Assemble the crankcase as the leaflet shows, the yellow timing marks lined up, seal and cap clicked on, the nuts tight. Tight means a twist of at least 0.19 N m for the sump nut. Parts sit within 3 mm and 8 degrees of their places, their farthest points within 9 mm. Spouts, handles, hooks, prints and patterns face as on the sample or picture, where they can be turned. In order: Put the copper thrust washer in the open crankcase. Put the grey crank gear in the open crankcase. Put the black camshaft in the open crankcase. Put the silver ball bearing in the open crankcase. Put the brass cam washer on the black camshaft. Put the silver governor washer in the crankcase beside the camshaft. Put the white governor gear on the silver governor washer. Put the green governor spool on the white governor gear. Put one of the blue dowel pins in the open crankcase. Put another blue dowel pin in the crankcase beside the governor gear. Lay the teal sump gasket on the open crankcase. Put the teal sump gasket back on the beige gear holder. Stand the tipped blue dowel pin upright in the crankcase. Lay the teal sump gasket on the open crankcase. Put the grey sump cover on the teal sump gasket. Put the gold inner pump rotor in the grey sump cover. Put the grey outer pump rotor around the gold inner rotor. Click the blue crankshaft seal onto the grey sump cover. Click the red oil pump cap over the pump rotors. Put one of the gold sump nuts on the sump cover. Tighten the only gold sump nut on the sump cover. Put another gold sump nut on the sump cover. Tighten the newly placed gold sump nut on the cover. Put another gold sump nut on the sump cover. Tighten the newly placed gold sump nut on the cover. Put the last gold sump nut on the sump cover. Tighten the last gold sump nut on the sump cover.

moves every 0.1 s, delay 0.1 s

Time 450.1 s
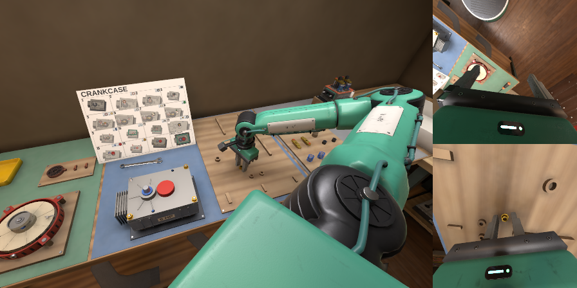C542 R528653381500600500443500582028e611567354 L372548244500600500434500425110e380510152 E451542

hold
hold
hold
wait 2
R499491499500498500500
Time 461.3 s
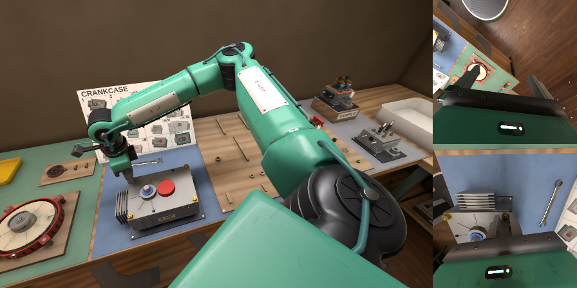C542 R432631352501600501439500579022e516550380 L372548243500600500434500425110e381510152 E451542

R501499500500445500500
R501499500500445500500
R501499500499444500500e501503501
R501499500499444500500
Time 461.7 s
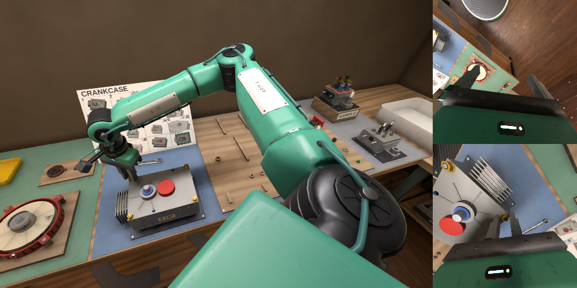C542 R432631352501600500401501510022e516550380 L372548243500600500434500425110e381510152 E451542

R501499500500445500500
R501500499500445500500e499503500
R501499499500444500500
R501499499500444500500
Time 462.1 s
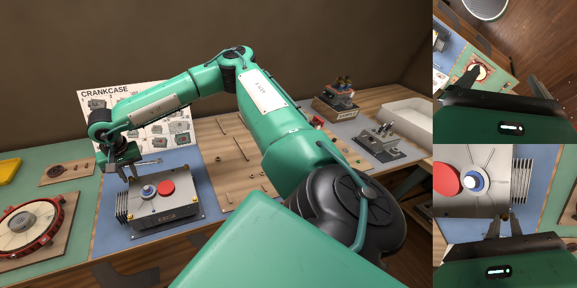C542 R432631352501600501417501444022e517551380 L372548243500600500434500425110e381510152 E451542

R502499500500448500500e499502500
R502499500500466500500
R501499500
hold
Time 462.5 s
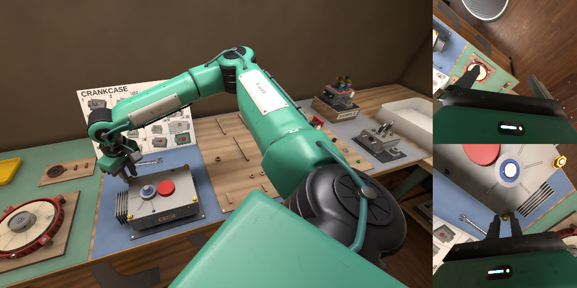C542 R432631352501600501464501407022e517552381 L372548243500600500434500425110e381510152 E451542

hold
R501499500500500500478
hold
hold
hold
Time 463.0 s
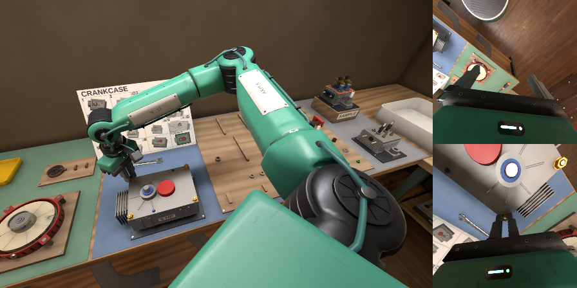C542 R432631352501600501464501407012e517552381 L372548243500600500434500425110e381510152 E451542

R501499500500504500500
R501499500500523500500
R501499500500543500500
R501499500500553500500e497498499
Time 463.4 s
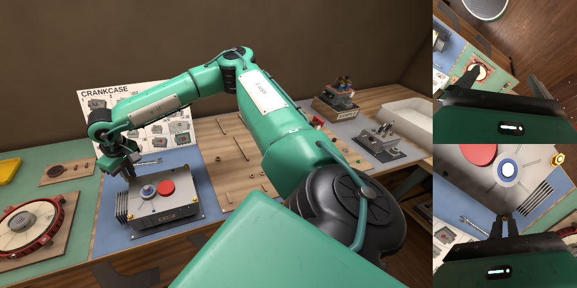C542 R432631352501600501452501412012e517552381 L372548243500600500434500425110e381510152 E451542

R501499500500555500500
R501499500500556500500
R502499500501556500500e498497499
R502499500501555500500
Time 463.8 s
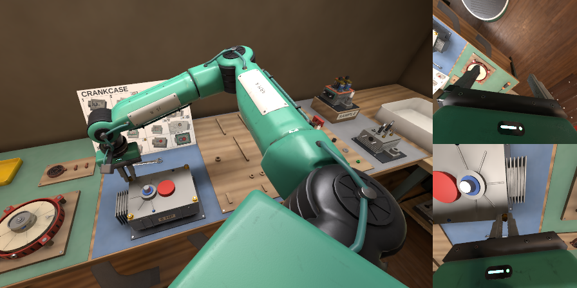C542 R432631352501600500402501481012e516551380 L372548243500600500434500425110e381510152 E451542

R502499500501555500500
R502499500500555500500e498496499
R502499500500556500500
R502499500501556500500
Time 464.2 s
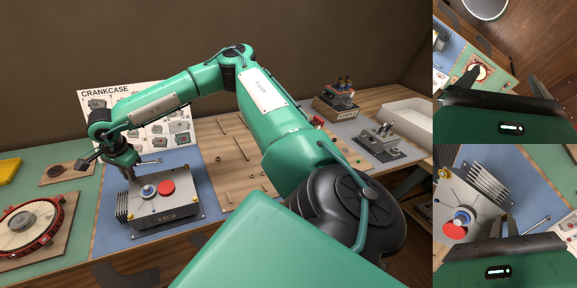C542 R432631352501600500413501549012e517550380 L372548243500600500434500425110e381510152 E451542

R502499500501556500500
R502499500500556500500
R503499500500555500500e498497499
R503499500500555500500
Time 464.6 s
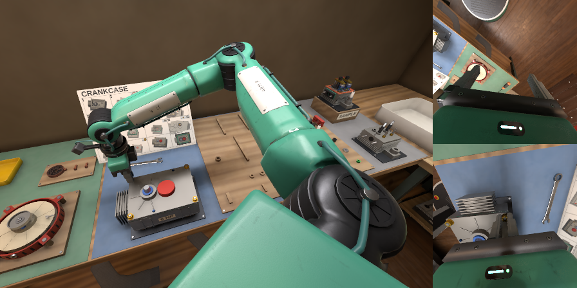C542 R432631352500600500485500599012e516549380 L372548243500600500434500425110e381510152 E451542

R503499499500556499500
R503499499500556499500e495496498
R503499499500556500500
R503499499500555500500
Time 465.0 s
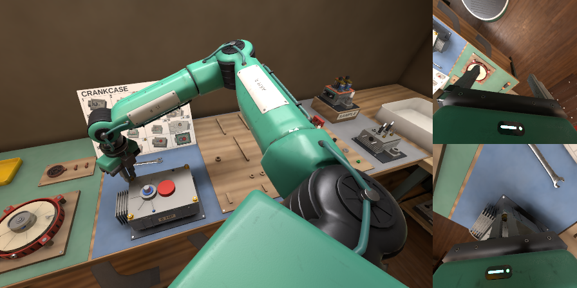C542 R432631352500600500561500579012e516547379 L372548243500600500434500425110e381510152 E451542

R503499499500555499500
R502499499500556499500e495496498
R502499499500556499500
R502499499500556500500
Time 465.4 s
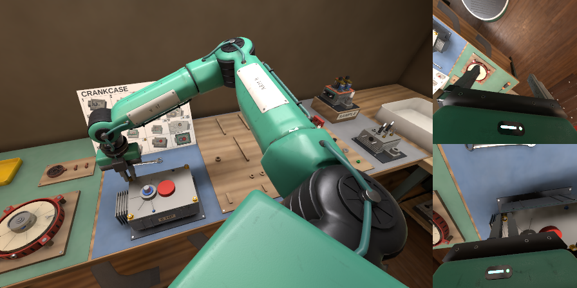C542 R432631352500600501599500511012e515545379 L372548243500600500434500425110e381510152 E451542

R502499499500556500500e496495498
R502499499500556499500
R502499499500552499500
R502499499500533500500
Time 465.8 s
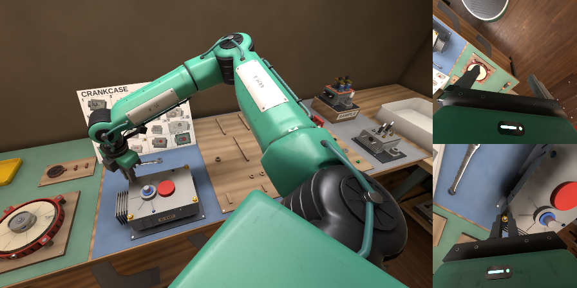C542 R432631352501600501577500436012e515544379 L372548243500600500434500425110e381510152 E451542

R501499499500513500500
hold
hold
R501499499500500500510
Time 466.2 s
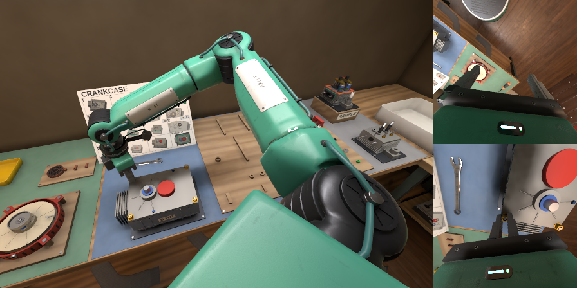C542 R432631352501600501563500422012e514543379 L372548243500600500434500425110e381510152 E451542

hold
hold
hold
R501500500500496500500
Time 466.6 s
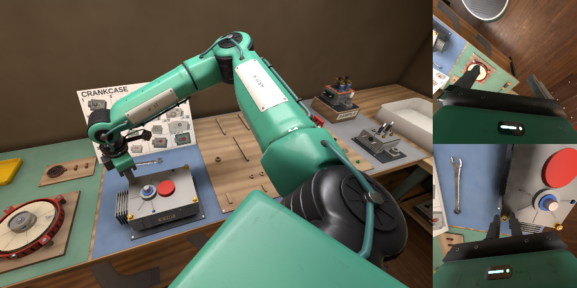C542 R432631352501600501563500422022e514543379 L372548243500600500434500425110e381510152 E451542

R502500500500477500500
R502499500500457500500e499503500
R501499500499447500500
R500499499499445500500
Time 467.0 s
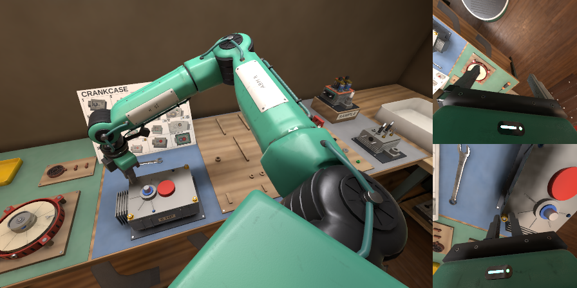C542 R432631352501600501583500445022e515544379 L372548243500600500434500425110e381510152 E451542

R501499499500444500500e500504501
R501499500500444501500
R501499500500444501500
R501500500500444500500e498504500
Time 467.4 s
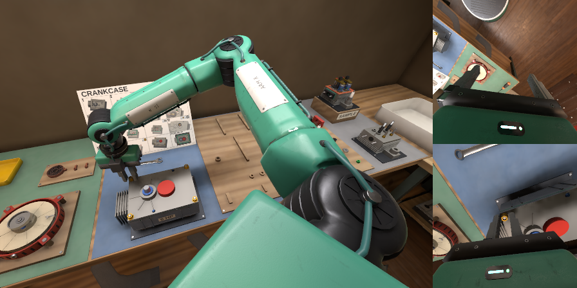C542 R432631352501600500595499531022e516547380 L372548243500600500434500425110e381510152 E451542

R501499500500444500500
R501499500500444500500
R502499499500444500500
R501499499500444500500e498504500
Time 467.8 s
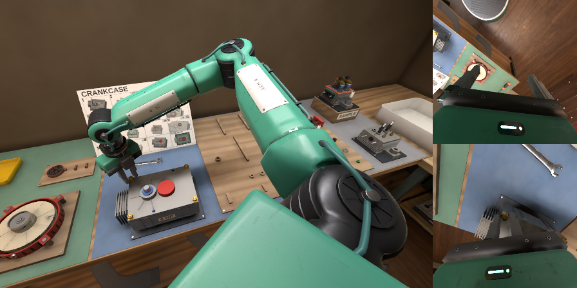C542 R432631352501600501543499590022e516548380 L372548243500600500434500425110e381510152 E451542

R501499500499444500500
R501499500499444500500
R501500500500445500500e501503501
R501499500500445500500
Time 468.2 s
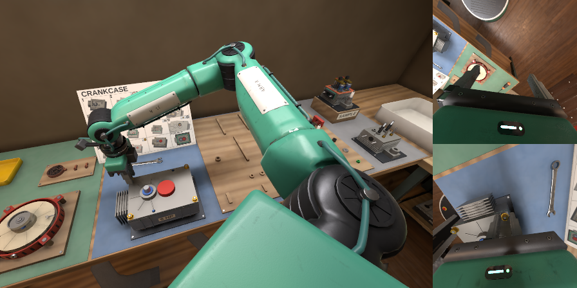C542 R432631352501600500465500594022e516549380 L372548243500600500434500425110e381510152 E451542

R501499499500444500500
R501499499499444500500e499503500
R501499500499444500500
R501499500500444500500
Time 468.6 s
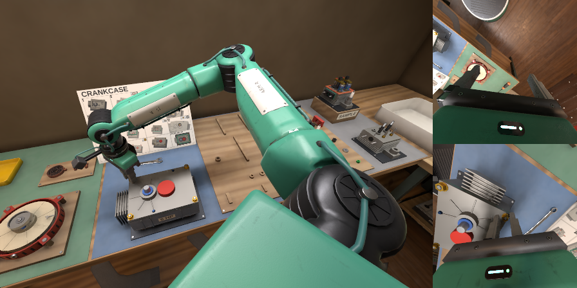C542 R432631352501600500408501540022e516550380 L372548243500600500434500425110e381510152 E451542

R501500500500444501500e499503500
R501500500500444500500
R501499500500445500500
R501499499499445500500
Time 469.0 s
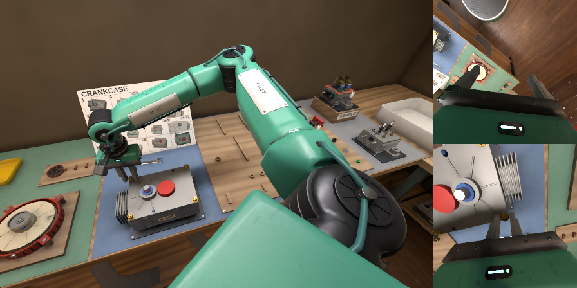C542 R432631352501600501408501461022e516552380 L372548243500600500434500425110e381510152 E451542

R502499500499444500500e500500500
R502499500500448500500
R501499499500466500500
hold
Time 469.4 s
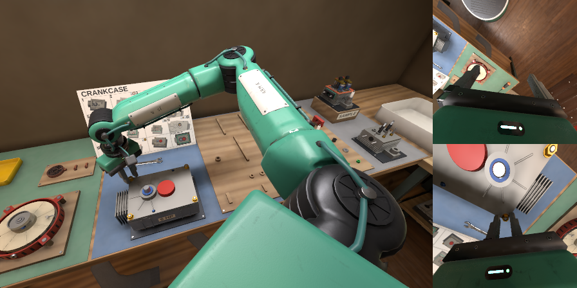C542 R432631352501600500453501412022e517551380 L372548243500600500434500425110e381510152 E451542

hold
R501499500
R501499500501500500478
hold
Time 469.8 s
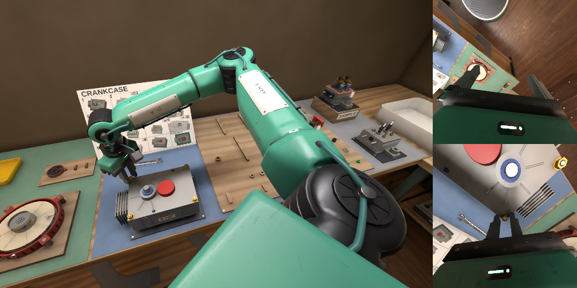C542 R432631352501600500464500407018e517552380 L372548243500600500434500425110e381510152 E451542

hold
hold
R501499500500504500500
R501499500500523500500
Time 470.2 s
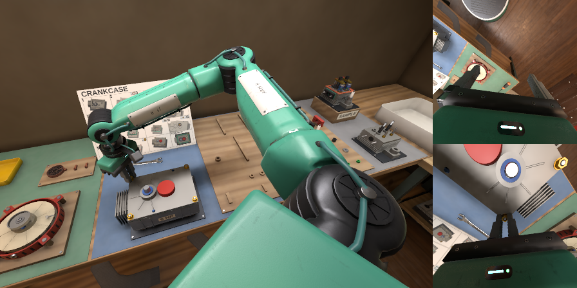C542 R432631352501600501464501407012e517552380 L372548243500600500434500425110e381510152 E451542

R501499500500543501500
R501499500500554501500
R501499500500556500500e497498499
R501499500500555500500
